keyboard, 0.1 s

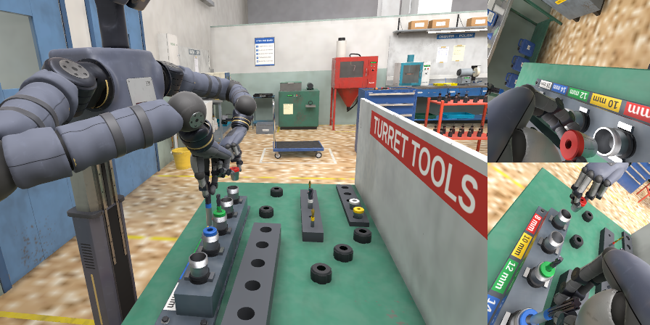R -93 270 684, 0 100 0, 27 0 96, 5, tips 15 34 124, 24 54 126, 6 54 125, -10 43 56, -22 42 51. L -43 320 981, 19 96 -18, 70 0 72, 24, tips 15 -25 124, 24 -65 126, 6 -64 125, -10 -42 56, -22 -42 51. Base. Camera 494, -1 29 96, 100 4 0

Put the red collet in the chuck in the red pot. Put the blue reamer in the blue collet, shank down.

R> x5 L> a1 f4 e1 x15
